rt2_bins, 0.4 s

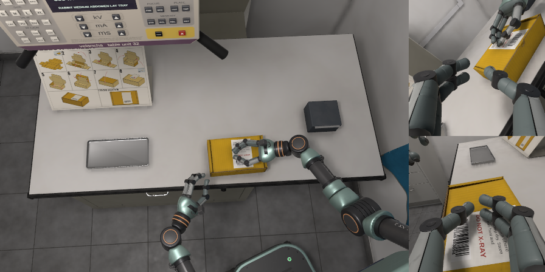R 616 10 890, 39 85 -36, 90 -44 -6, 7, tips 0 -12 146, 12 11 146, -12 11 146. L 568 176 947, 61 -78 -15, -63 -35 -69, 20, tips 0 19 145, 12 -18 146, -12 -18 146. Base. Camera 307 305 2234, 30 -15 -94, -43 -90 1

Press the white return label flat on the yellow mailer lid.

0 155 118 128 128 128 128 241 128 128 128 128 128 128 128 128 128 128 128 128 128 128 128 214 128 128 128 128 128 128 128 128 128 128 128 128
